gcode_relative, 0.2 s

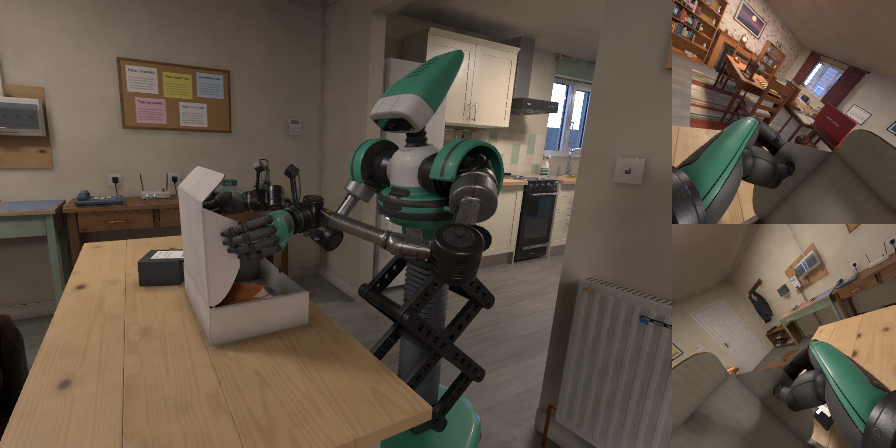R 663 -184 1030, 95 20 -24, 24 -96 13, 1, tips 15 36 124, 21 52 125, 4 52 124, -12 52 122, -28 51 110. L 654 185 1033, 96 -13 -25, -17 -98 -13, 1, tips 15 -35 124, 21 -52 125, 4 -50 125, -12 -52 122, -27 -56 109. Base. Camera 807 875 1205, -47 -86 -21, -88 48 3

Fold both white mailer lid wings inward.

T1 G91 G1 X-0.2 Y0.3 Z1.0 A0.4 B0.2 C-1.2 S0.0
T2 G91 G1 X-1.1 Y-1.6 Z-0.1 A0.0 B0.3 C1.1 S0.0
